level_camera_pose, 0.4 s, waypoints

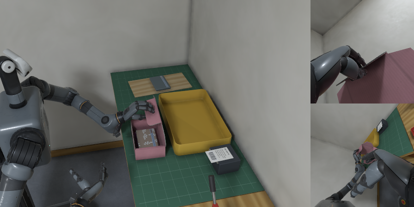R -257 877 778, -40 -16 90, 85 29 43, 96, tips 17 -13 122, 29 106 123, 6 107 125, -18 107 121. L -27 944 1200, 95 27 14, -26 96 -4, 8, tips 17 -36 122, 25 -60 125, 6 -61 126, -14 -59 123. Base. Camera 1912, 0 59 80, 100 0 0
R436719444460484590585529543096t500500500i500500500m500500500r500500500 L493736550595527514474596496008t500500500i500500500m500500500r500500500 B500500500

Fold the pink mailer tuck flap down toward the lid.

L494744550595528514473596495030t500514501i501490499m500492497r499487498
